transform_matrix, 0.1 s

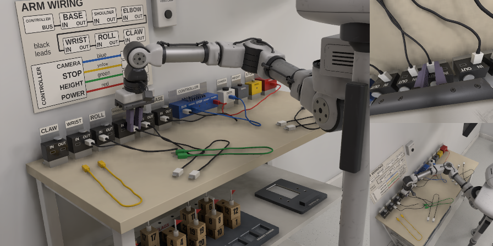R 788 213 52, 19 1 -98, -1 100 1, 17. Base. Camera -255 920 460, 72 -63 -31, -67 -74 -6
matrix: -0.981 -0.008 0.193 0.788 -0.006 1.000 0.012 0.213 -0.193 0.011 -0.981 0.052; gripper: 0.017
base: 0.000 0.000 0.000

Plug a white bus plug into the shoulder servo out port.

matrix: -0.983 -0.008 0.186 0.787 -0.006 1.000 0.007 0.213 -0.186 0.006 -0.983 0.052; gripper: 0.032
